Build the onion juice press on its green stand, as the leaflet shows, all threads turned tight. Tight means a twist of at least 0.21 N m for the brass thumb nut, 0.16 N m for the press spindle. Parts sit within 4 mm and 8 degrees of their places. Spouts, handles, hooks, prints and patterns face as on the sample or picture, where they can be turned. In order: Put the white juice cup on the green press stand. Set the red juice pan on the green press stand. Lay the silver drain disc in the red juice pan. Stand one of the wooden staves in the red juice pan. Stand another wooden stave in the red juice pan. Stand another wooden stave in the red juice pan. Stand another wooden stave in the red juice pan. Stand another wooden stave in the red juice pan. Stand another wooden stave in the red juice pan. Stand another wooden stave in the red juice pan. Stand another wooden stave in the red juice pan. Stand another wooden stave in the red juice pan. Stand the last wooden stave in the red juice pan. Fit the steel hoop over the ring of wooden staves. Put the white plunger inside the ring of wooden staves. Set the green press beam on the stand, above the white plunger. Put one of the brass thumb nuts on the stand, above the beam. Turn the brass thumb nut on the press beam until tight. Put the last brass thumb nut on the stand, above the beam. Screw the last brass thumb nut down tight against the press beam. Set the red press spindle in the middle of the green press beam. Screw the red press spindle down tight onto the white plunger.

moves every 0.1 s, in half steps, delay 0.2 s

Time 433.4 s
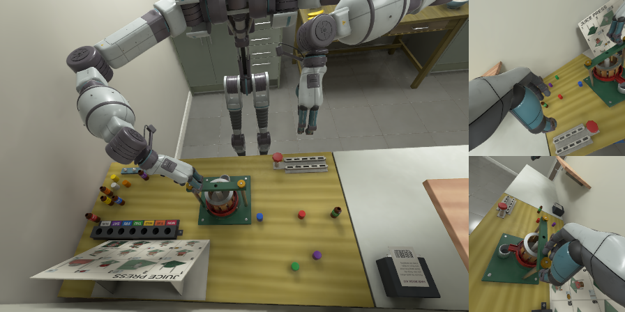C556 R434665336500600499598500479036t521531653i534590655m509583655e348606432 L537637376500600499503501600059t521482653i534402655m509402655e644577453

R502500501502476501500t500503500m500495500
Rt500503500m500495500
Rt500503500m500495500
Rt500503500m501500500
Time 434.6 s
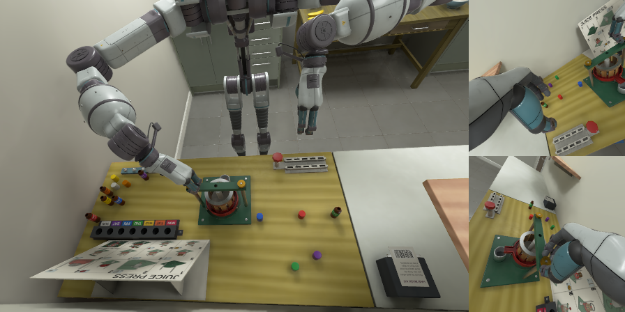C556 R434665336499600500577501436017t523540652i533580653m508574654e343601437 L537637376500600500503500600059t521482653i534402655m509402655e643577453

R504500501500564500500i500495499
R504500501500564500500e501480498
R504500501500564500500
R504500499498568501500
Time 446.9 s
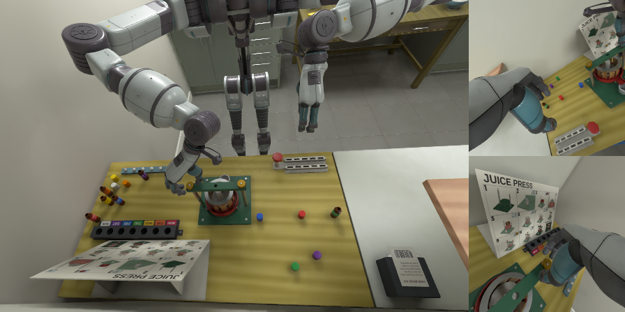C556 R436663335500600500422500437041t521527653i534589655m509589654e367576416 L537634376500600498503502600059t521482653i534402655m509402655e644576453

R499500502499406498500
R500498500499406498500e431504561
R498500499499416498500
R498500501499432498500
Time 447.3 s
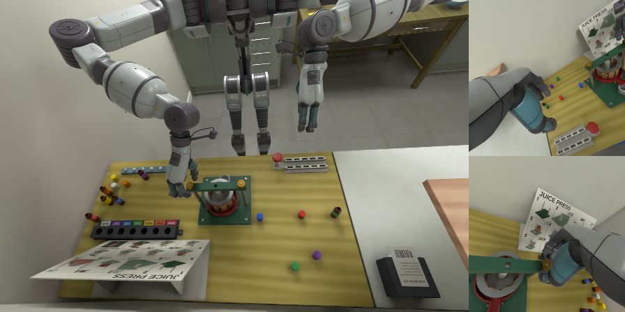C556 R436663335499600500473500404041t521527653i534589655m509589654e353576428 L537634376500600498503502600059t521482653i534402655m509402655e644576453

R498498499499456496500
R499498498499480496500
hold
hold
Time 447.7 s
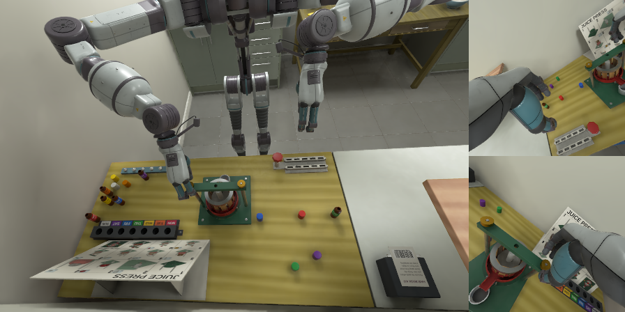C556 R436663335500600500515500401041t521527653i534589655m509589654e347578434 L537634376501600498503502600059t521482653i534402655m509402655e644576453

hold
R500502500
hold
R499508504e502496499
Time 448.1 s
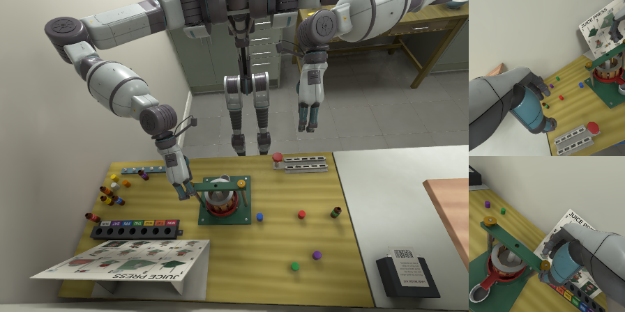C556 R436663335501600500516499401041t521527653i534589655m509589654e347578434 L538634376501600498503502600059t521482653i534402655m509402655e644576453

R496514505501500502500t500503500i500498500m500498500
R499510504t500506500i500495500m500495500
Ri500495500
R500500500t500505500i500495500m500495500
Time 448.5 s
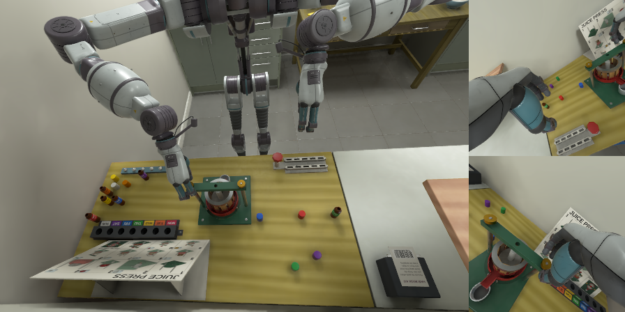C556 R435665336500600500516500401036t521530653i534587655m509587655e347577434 L537634376501600498503502600059t521482653i534402655m509402655e644576453

Rt500504500i500495500m500495500
Rt500504500i500495500m500495500
Rt500499500i500495500m500495500
R500500500t500499500i500494500m500495500
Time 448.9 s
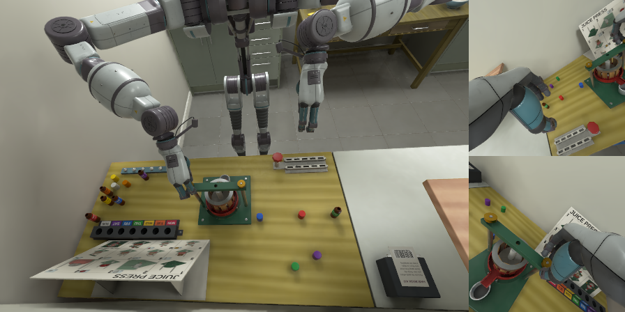C556 R435665336500600500516500401026t521535653i534581655m509581655e347577434 L537634376501600498503502600059t521482653i534402655m509402655e644576453

Ri500494500m500495500
Rt500502500i499499500m500499500
Rt501512497i499495498m500496498
Rt502523493i498491496m500491495
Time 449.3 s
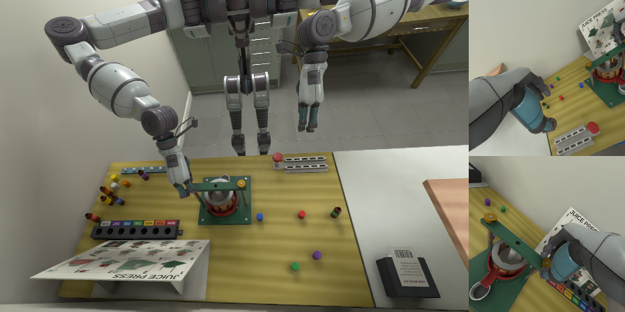C556 R435665336500600500516500401022t521534654i534576655m509576655e347577434 L537634376501600498503502600059t521482653i534402655m509402655e644576453

Rt503528491i498487495m499488494
Rt503526491
Ri498485496m499487495
Rt502519495i498489497m500491497
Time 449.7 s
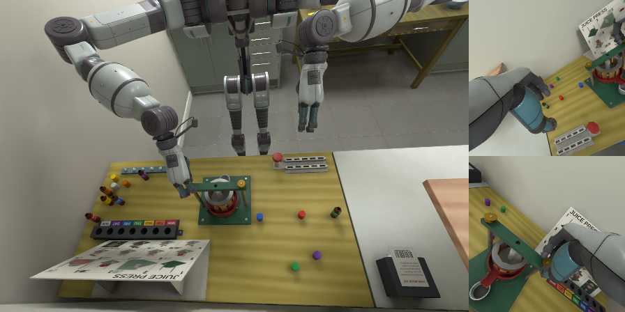C556 R435665336500600500516500401019t521537653i534576655m508576654e347578434 L537634376501600498503502600059t521482653i534402655m509402655e644576453

Rt502520494i498488496m500490496
Rt502523493i498487495m500489495
Rt502518495i498490496m500491496
Rt502520494i498489496
R500498500t502522493i498488496m499490495
Rt502518495i498490497m499491496
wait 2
R500498500500508500500
R500498500500520500500t502521494i499488497m499490496
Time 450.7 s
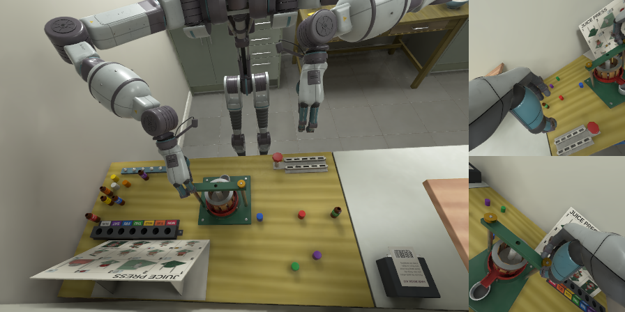C556 R435665336500600500516500401019t521537653i533576655m509576654e347577434 L537634376501600498503502600059t521482653i534402655m509402655e644576453

R500498500500528500500t503524492i498488496m499489495
R500498500500534500500t504527491i498487495m499487494
R500498500500536500500e520494481
R498498499499538502500i498489496
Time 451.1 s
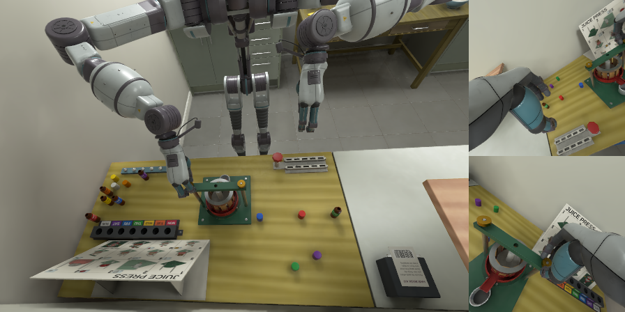C556 R436665336500600500497500400018t519537653i534574654m508577655e349578432 L538634376501600498503502600059t521482653i534402655m509402655e644576453

R498498501501538502500t507526492
R498498501502538501500
R498500501502538501500t507525492i498491497m499483493
R496500501501536502500e528492475
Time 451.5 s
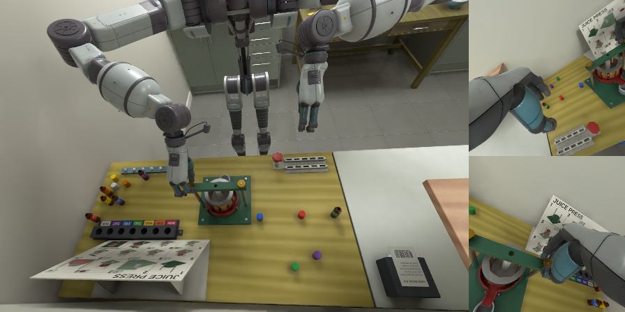C556 R436665336500600500474500404017t519538653i534572654m509579655e353578427 L538634376501600498503502600059t521482653i534402655m509402655e644576453

R495500503501528502500t508525492i498493497m499480491
R499500502500500500500
R498500501
hold
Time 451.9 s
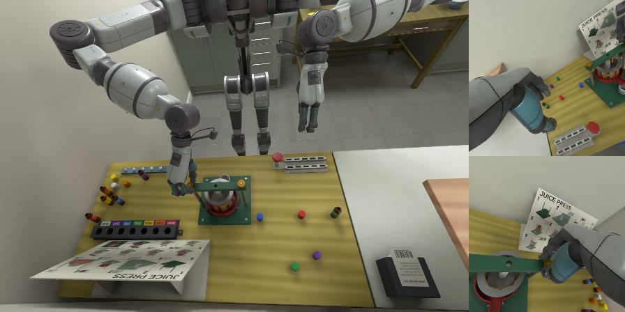C556 R436665336499600499457499410018t517538653i533571653m510581656e356577424 L538634376500600498503502600059t521482653i534402655m509402655e644576453

Rt509525492
hold
hold
R498488501501512498500
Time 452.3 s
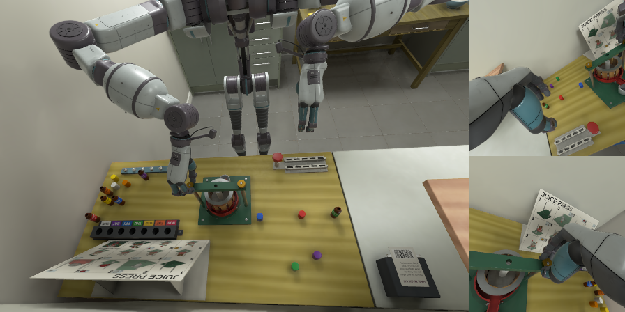C556 R436665336500600499459499409018t519538653i534572653m510580656e356577425 L537634376501600498503502600059t521482653i534402655m509402655e644576453

R496484501501526498500
R496486501502526501500t510525492i498493498m497478490
R496486501502516501500
hold
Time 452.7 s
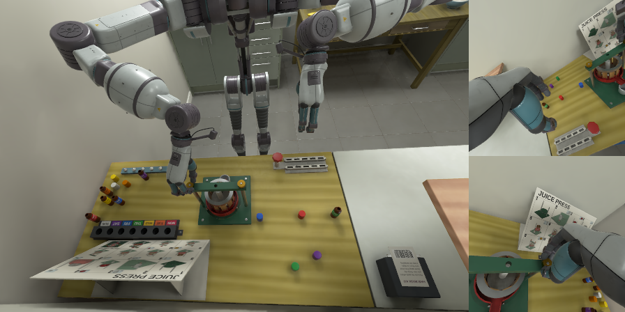C556 R436664336500600499449500414019t518537653i533571653m511581657e358578423 L538634376501600498503502600059t521482653i534402655m509402655e644576453

Rt510526491m499484492
hold
R498492501500512500500
R498492499500526500500
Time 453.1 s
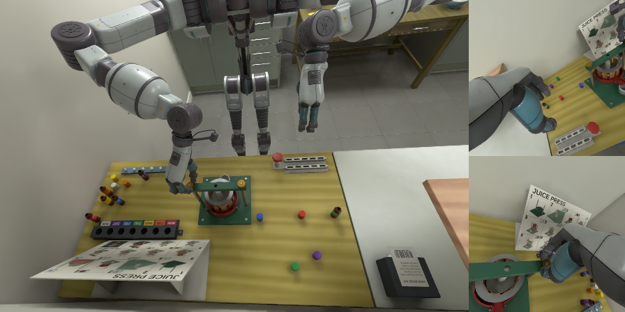C556 R436664336501600500447500415017t520538653i534573654m509576655e358577423 L537634376501600498503502600059t521482653i534402655m509402655e644576453

R498494499499526502500e522492484
hold
Rt499519493i499492497m499488495
hold
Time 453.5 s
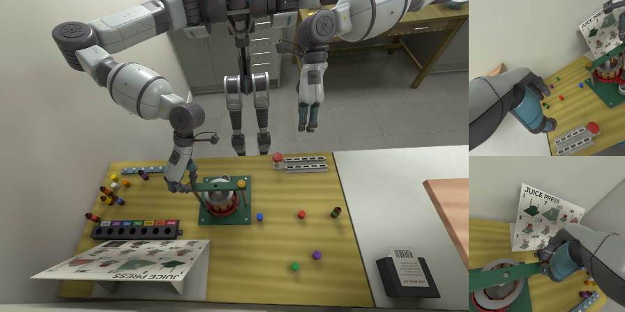C556 R435662336500600499436499423006t525545651i533569653m509575654e361576421 L538634376501600498503502600059t521482653i534402655m509402655e644576453

R498500499500500500500 L499482502498500499500
L499482502
R500502500
hold
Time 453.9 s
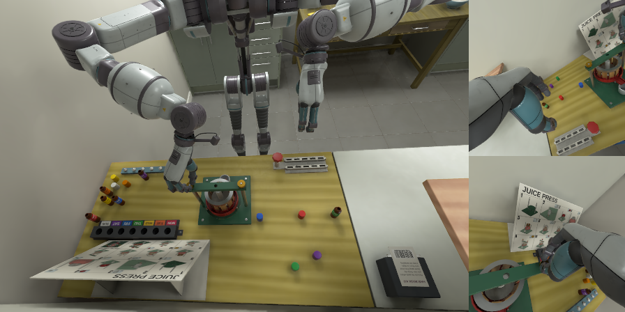C556 R435662335501600499436499423006t525545651i533568653m509574654e361576421 L538632376501600498503502600059t521482653i534402655m509402655e644576454

hold
R500500500 L500486500498500501500
hold
L499492502498500499500
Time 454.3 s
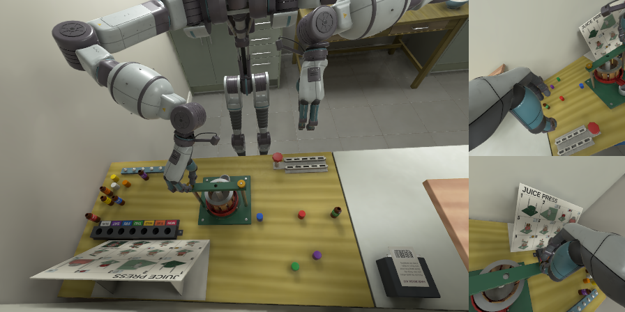C556 R435662335500600499436500423006t525545651i533568653m509574654e361576421 L537630376500600496503504600059t521482653i534402655m509402655e644576454

hold
Rt499518494i499494498
Rt498508497i500502500m499496497
Rt497491501i501514502m500508500
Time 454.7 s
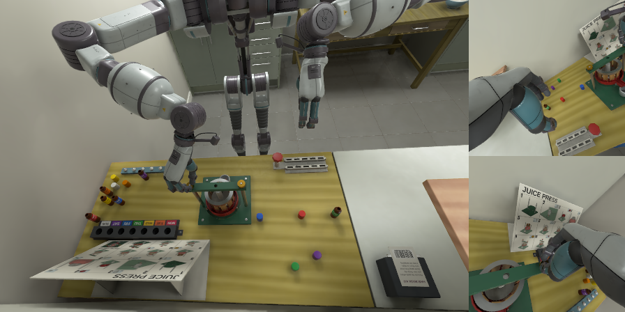C556 R435662336500600499436499423005t524546652i533568653m509574654e361576421 L537630377501600496503504600059t521482653i534402655m509402655e644575454

Rt497482502i501517502m500514501
Rt497480502i501516501m500514501
Rt499486501
Rt500496500i500504500m500502500
hold
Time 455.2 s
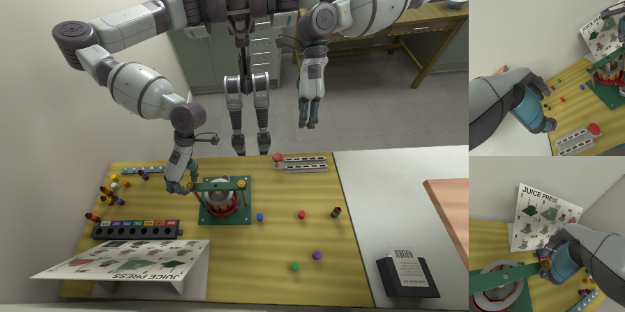C556 R435662335500600499436499423040t521527653i534587654m509589654e361576421 L537630377501600496503504600059t521482653i534402655m509402655e644575454

Rt500501500
hold
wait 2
R500496500500494500500
R500498500502474501500
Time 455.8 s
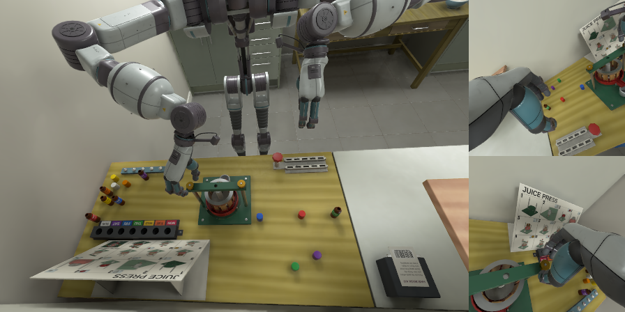C556 R435662335500600499437499423041t521527653i534588655m509589655e361576421 L537630377501600496503504600059t521482653i534402655m509402655e644575454

R499506502502450501500 L500500500
R499510504501428498500e446504548
R497506503501412498500e439502557
R498498501499408498500
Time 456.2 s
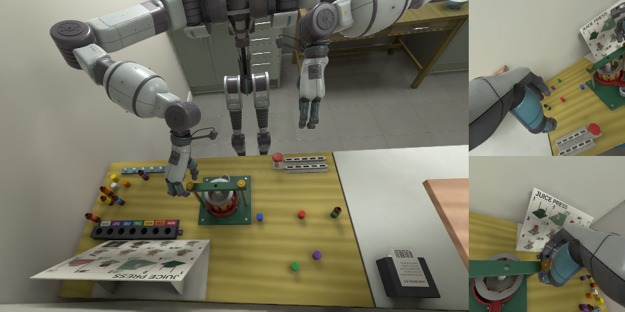C556 R436663336500600500465500406041t521527653i534588655m509589655e355577426 L538630377501600496503504600059t521482653i534402655m509402655e644575454

R499500502499412498500e459494544
R500500500499426498500
R501496498499444496500e485490521
R500502500501468496500
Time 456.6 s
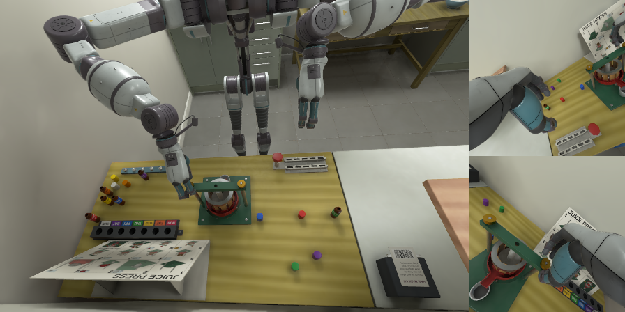C556 R435663336499600499526500404041t521527653i534588655m509589655e346576435 L537630377501600496503504600059t521482653i534402655m509402655e644575454

hold
hold
hold
R500504500 L501510498502500501500e501516496
